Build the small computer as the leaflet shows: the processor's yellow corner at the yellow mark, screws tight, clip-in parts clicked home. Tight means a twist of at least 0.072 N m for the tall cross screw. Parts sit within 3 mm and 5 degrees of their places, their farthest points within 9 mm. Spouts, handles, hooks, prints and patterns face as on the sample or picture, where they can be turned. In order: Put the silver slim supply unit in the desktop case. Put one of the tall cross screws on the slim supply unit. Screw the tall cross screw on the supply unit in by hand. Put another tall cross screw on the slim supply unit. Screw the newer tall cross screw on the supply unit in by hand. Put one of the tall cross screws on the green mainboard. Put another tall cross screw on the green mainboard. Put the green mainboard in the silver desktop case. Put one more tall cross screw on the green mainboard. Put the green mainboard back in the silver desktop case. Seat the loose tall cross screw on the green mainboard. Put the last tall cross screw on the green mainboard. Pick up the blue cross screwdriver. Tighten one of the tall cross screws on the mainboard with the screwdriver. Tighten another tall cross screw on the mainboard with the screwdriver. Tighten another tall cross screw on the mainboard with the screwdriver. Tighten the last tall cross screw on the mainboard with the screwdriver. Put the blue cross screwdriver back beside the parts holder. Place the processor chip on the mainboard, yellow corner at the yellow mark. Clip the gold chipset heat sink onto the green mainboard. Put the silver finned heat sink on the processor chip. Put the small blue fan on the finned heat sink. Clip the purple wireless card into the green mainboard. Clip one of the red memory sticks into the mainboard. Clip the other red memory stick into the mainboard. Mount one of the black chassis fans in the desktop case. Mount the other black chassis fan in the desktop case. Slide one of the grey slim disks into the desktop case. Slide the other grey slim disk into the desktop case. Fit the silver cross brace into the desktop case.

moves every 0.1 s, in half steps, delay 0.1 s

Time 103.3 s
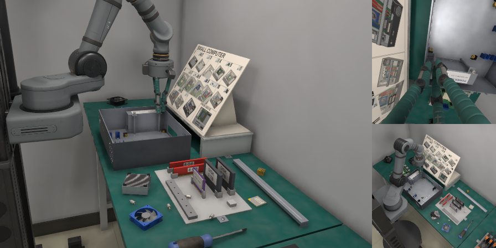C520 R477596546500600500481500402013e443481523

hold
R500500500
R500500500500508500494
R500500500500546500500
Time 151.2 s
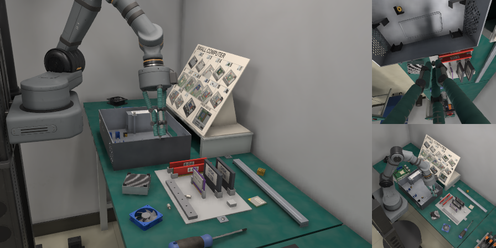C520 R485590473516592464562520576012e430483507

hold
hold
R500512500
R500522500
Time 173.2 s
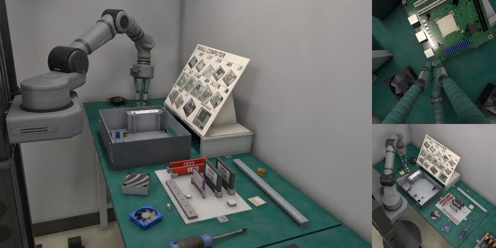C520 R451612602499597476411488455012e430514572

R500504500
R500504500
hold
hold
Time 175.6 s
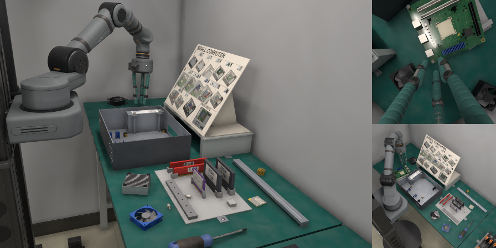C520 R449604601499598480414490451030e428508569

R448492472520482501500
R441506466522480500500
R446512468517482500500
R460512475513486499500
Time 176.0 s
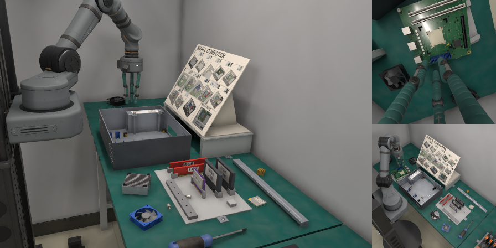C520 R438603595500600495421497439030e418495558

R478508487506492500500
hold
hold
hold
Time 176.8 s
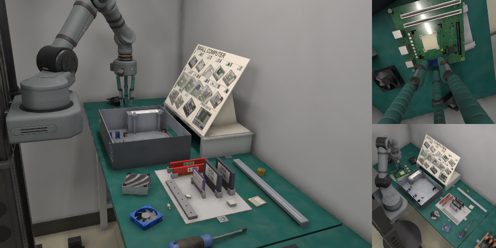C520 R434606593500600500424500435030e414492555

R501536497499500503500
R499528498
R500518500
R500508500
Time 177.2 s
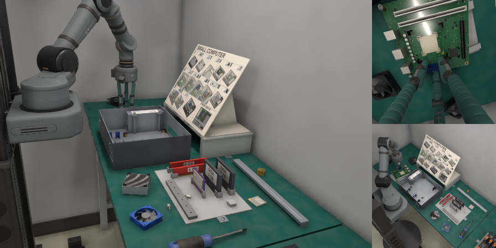C520 R434613592499600499424498435030e417495558

R500502500
hold
R500500500500500500470
hold
hold
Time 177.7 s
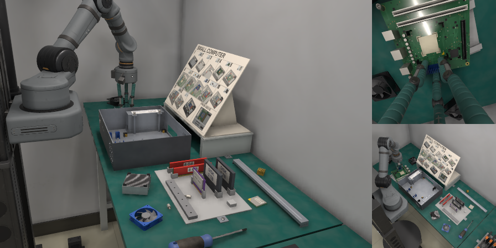C520 R434614592499600499424499435029e417496558

hold
hold
hold
hold
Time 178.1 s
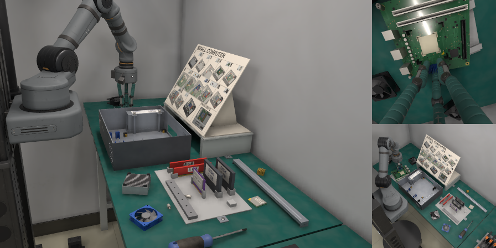C520 R434614592499600499424499435022e417496558

hold
hold
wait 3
R500484500
R500468500
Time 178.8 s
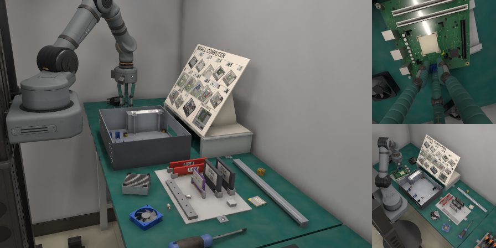C520 R434613592499600499424499435022e417496558

R500456500
R500448500500498500500
R500430500
R499416498500496500500
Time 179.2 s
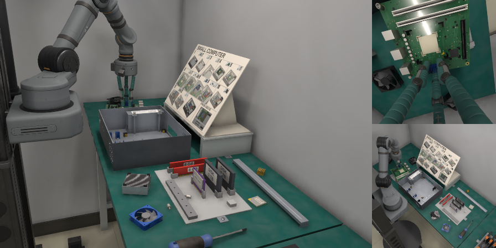C520 R434604592499600500425499434021e415492554

R501420493499496498500
R507434486497496499500
R518454465498494501500e493482466
R533472442500494500500e501480459
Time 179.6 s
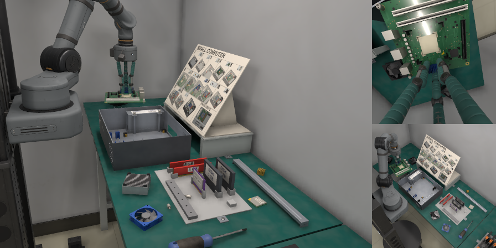C520 R435588590499600500427500432021e412485546

R543486414500494500500
R555496396497492499500
R562502387497490499500
R564504381497490499500
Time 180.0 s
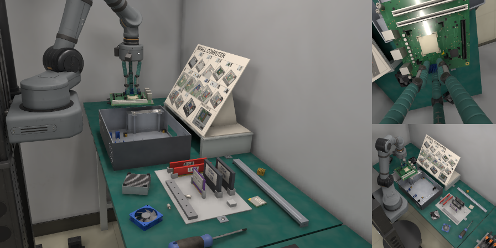C520 R445586571499600501431500428021e414480535

R564504380496492500500
R563504382496492500500
R559504390497490499500
R553504401497492499500
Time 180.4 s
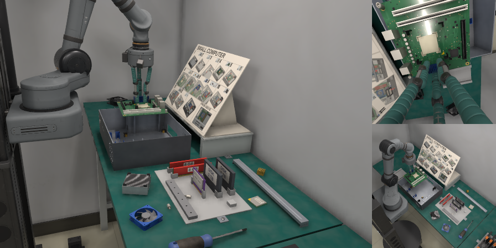C520 R459587547499600501436500423021e419477523

R540502423496494500500
R527502450e513502490
R512500476497498499500
hold
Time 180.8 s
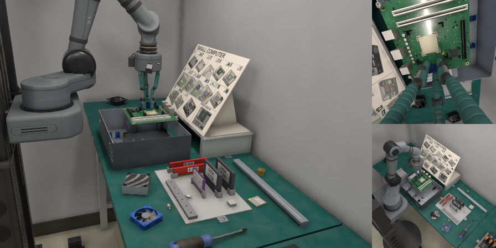C520 R466588532499600501439500421021e425477517

R500498500
hold
R503502501
R502514499497500499500
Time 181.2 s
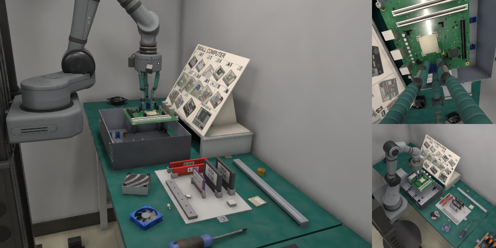C520 R466588532499600500440500420021e425477517

R499530498
R499544496
R499548496
R499546498
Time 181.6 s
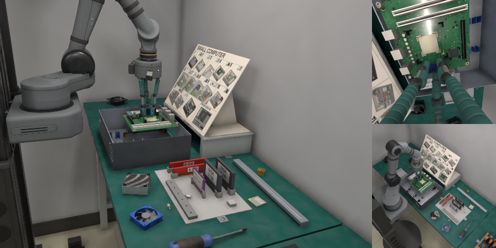C520 R467596532499600500440499420021e429478518

R499540503497502499500
R499536503
R501532504
R503528501
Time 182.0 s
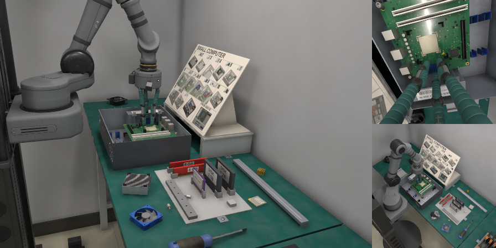C520 R466605532499600499439499421021e436481522

R502524499
R502522499
R502518499
hold
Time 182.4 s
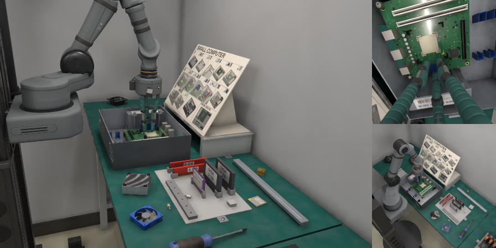C520 R467610533499600499439499421021e442484524

hold
R499498498
hold
hold
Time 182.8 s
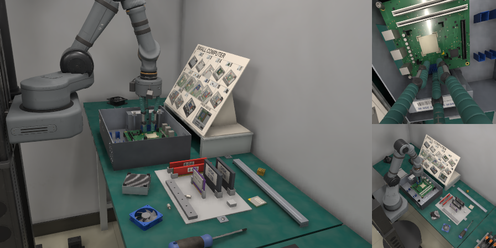C520 R467611533499600499439499421021e443485524

R501500502
R501502502
R501502502
hold
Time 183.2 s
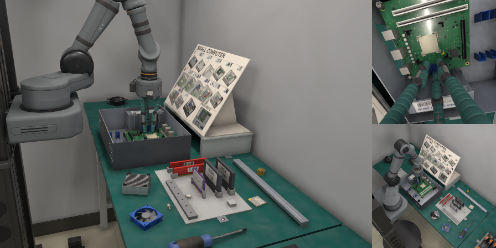C520 R467612533499600499439499421021e444485524

hold
R500500500
hold
R498500501
R497500499
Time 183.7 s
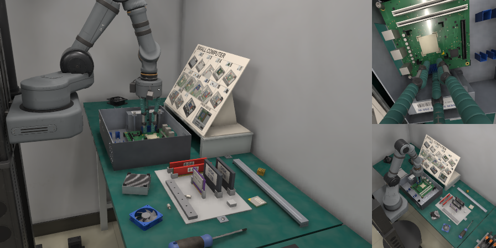C520 R467612533499600499439499421021e444485524

R499500496
hold
R504498499
hold
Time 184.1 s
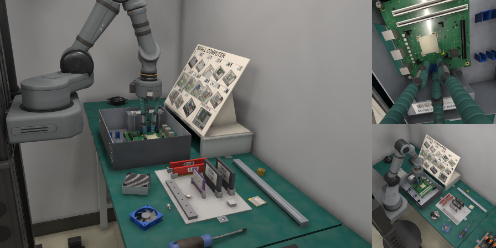C520 R467612533499600499439499421021e444485524

R503500501
R501500502
R499498503
R496498501
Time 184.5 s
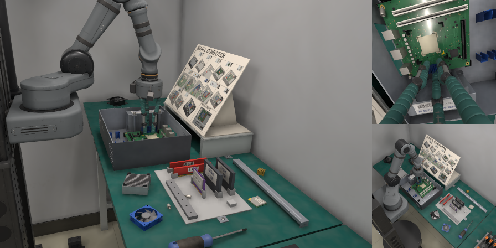C520 R468613533499600499439499421021e445486525

hold
R497500499
R499500498
R500500496
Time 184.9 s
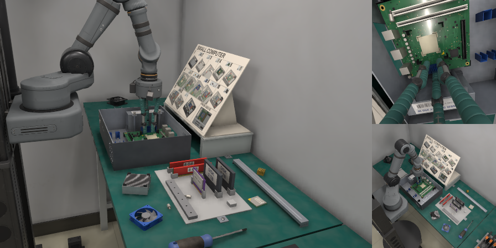C520 R467613533499600499439499420021e444486525

R501498497
R502498499
hold
R501500502
hold
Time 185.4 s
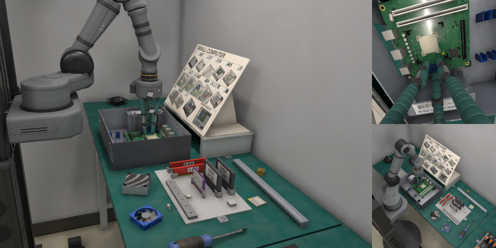C520 R467613533499600499439499421021e445486525

R499498503
hold
R499500498
hold
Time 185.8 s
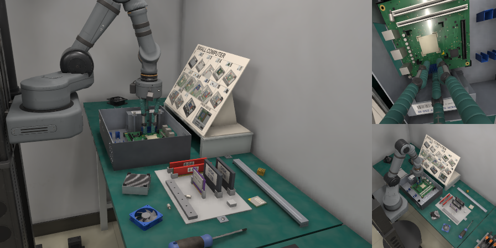C520 R467613533499600499439499421021e445486525

hold
hold
R500500500
R500504500
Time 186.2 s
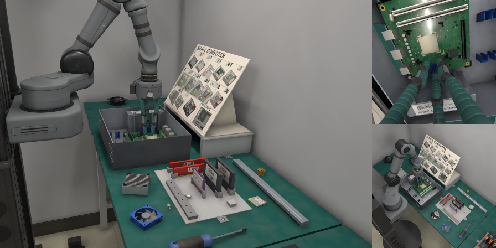C520 R467613533499600499439499421021e445486525

R500504500
R500498500
hold
hold
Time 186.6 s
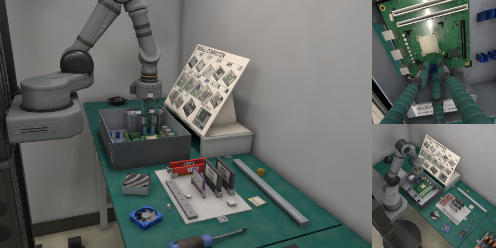C520 R467614533499600499439499421021e445486525

hold
hold
hold
R500500500500500500510
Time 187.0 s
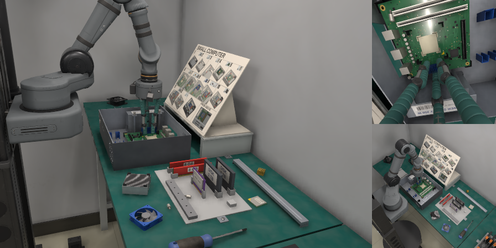C520 R467614533499600499439499421021e445486525

R500500500500500500508
hold
hold
hold
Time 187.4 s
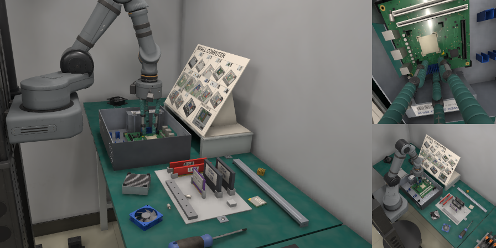C520 R467614533499600499439499421030e445486525

hold
R500484500
R500466500
R499456498500506500500
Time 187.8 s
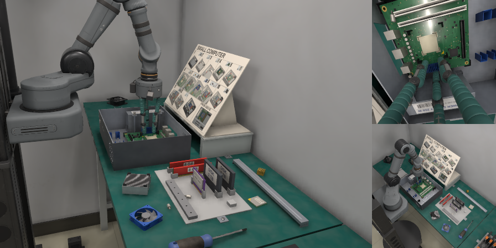C520 R467611533499600499439499421030e444486525

R500454496500516500505
R504452488500532500500
R506450478500548500500
R507454465500562500500
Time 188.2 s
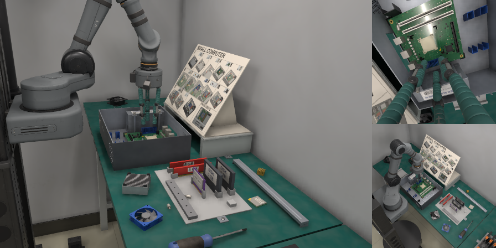C520 R468601531500600499427499432035e436481521

R509460453501570502500
R514468443501574502500
R516476438498576501500
R514482434498576501500
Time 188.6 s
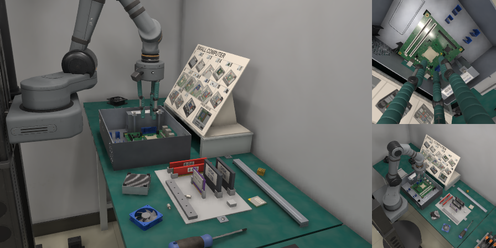C520 R470593521499600500402499478035e430478514

R513486430498576501500
R516490427498576501500
R517494424498576501500
R517496424498574501500
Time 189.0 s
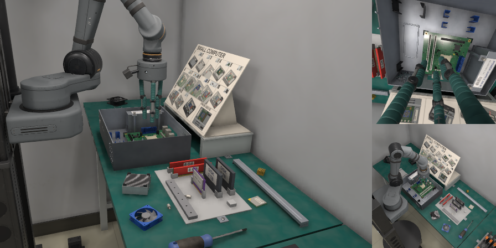C520 R473590506499600500406499534035e431477509

R514496423497574499500
R516498422499576498500
R516498422499576498500
R517498424498576501500
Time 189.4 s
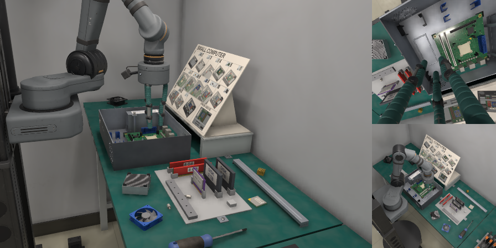C520 R477590489500600500439500579035e434477503

R517498424498576501500
R516498422500576500500
R516498422500574500500
R516498422498576501500
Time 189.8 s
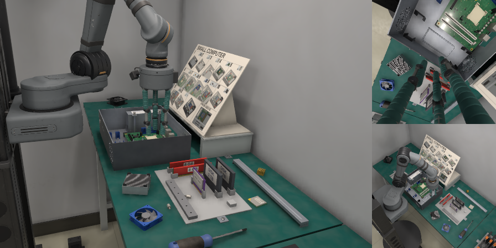C520 R481589473499600501491499600035e440478495

R515498425498576501500
R516498422497576499500
R516500422499576498500
R516502422499576498500e523518456
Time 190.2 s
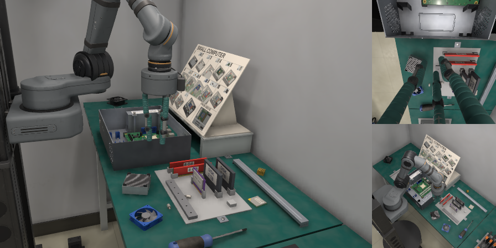C520 R484589457499600500546500589035e446480486

R515504425500576500500
R515506429498574501500
R517510429497574499500
R515514429499576498500
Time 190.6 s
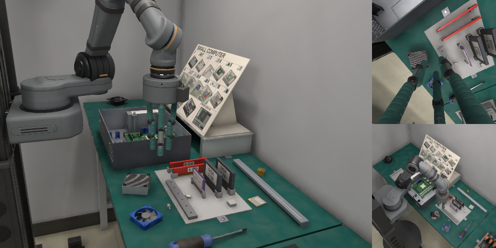C520 R488590441499600500586501550035e452484476

R514518432499576498500
R513524436499576498500
R513530441497576499500
R511536448497572499500
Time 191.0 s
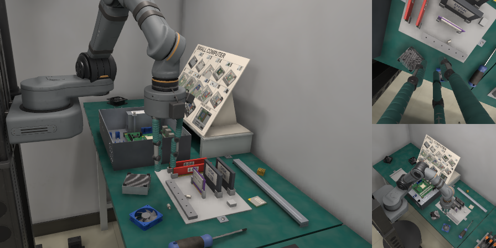C520 R491594427500600501600500496035e458488464

R510540455499568498500
R507546465500562500500
R505550474500554500500
R503548486497540499500
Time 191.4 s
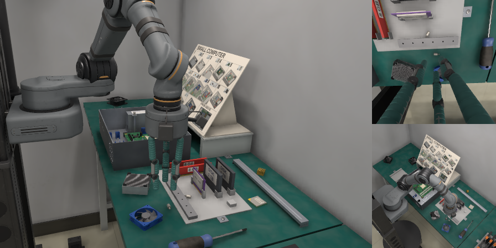C520 R493603418499600501586501449035e462495455

R502538495497528499500
R500520500499516498500
hold
R500500500
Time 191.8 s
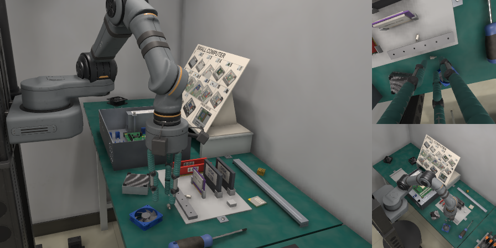C520 R493610416500600500575500434035e464500451

hold
hold
R500500500
R500506500498502501500
R501520502498508501500
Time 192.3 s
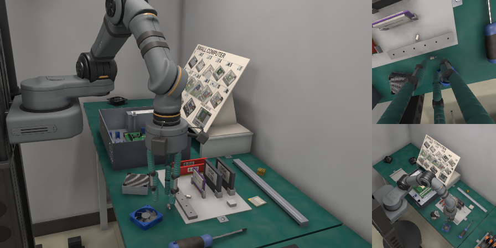C520 R493610416500600500575500434035e464500452

R501530502500510500500
R500532500
R501524497500502500500e502520499
R500518500e502514499
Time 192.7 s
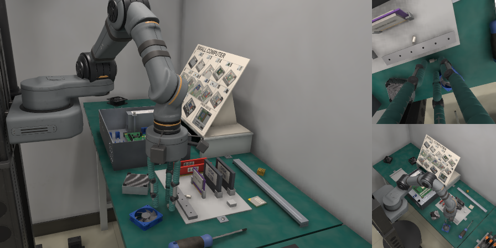C520 R493616417500600500572500431035e465503450

R500510500e503508497
hold
hold
R500500500498500501486
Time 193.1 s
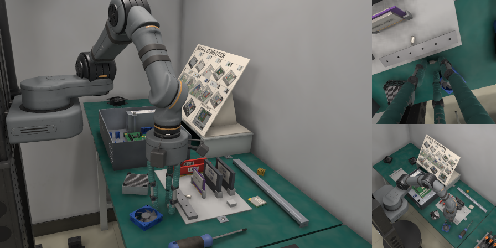C520 R493618417500600500572500430035e466505450

hold
R500500500
hold
hold
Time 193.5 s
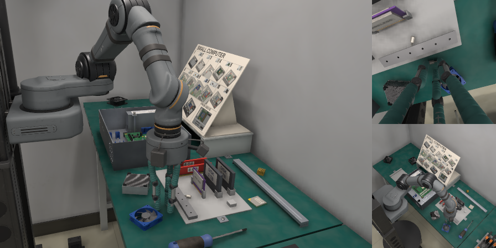C520 R493618417499600499572500430024e466505450

hold
R500500500500500500496
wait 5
R500488500500498500500
R500474500502494499500
R501468497502482499500
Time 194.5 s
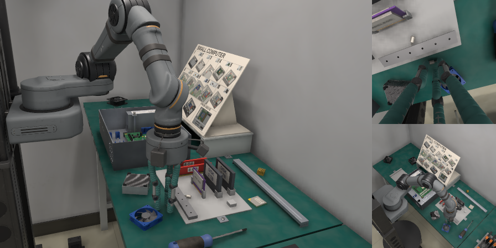C520 R493617417499600499572500431023e466504451

R502470495500470500500
R504470488500452500500
R506472478500438500500
R507482465500430500500
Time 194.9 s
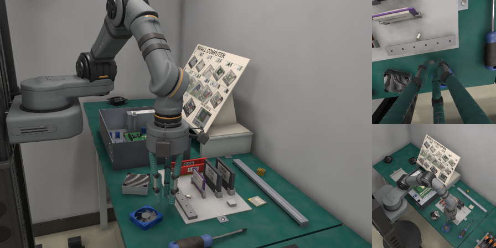C520 R494610415500600499586500448023e465500451

R511494457500426500500
R513504456502424499500
R511510459502424499500
R511512457499424498500
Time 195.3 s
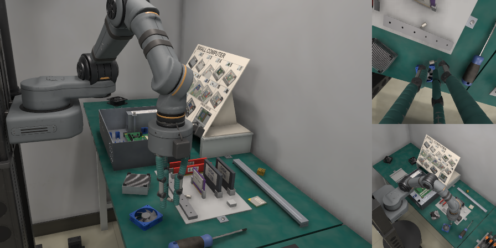C520 R496608407500600500600500500023e466501445

R511512459499424498500
R509512464499430498500
R508510467499438498500
R507508475499452498500
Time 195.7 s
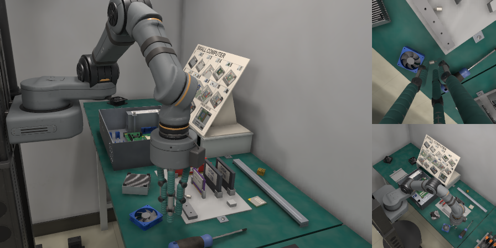C520 R498611399500600501586500552023e469504437

R504504483499468498500
R501502493
R501502497498496501500
hold
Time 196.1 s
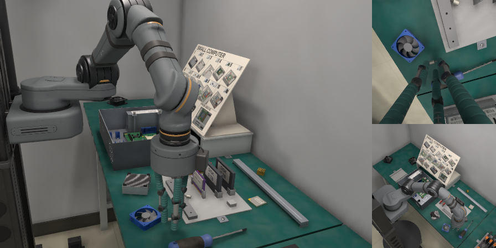C520 R499612395501600501570499572023e469506433

R500500500500500500500
hold
hold
R498516501
